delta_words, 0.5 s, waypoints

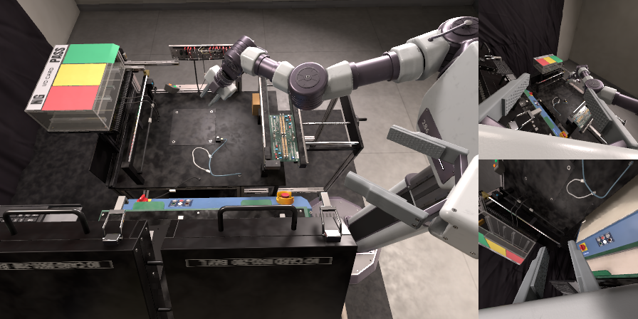R -134 787 673, -55 83 0, 65 44 -62, 36. L 187 312 166, -68 29 67, 72 10 69, 104. Camera 1264, -1 89 46, 100 1 0

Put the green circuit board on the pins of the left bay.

R right 7 down 79 away 14 tipaway 24 ccw 44 tipleft 7 L right 1 tipaway 0
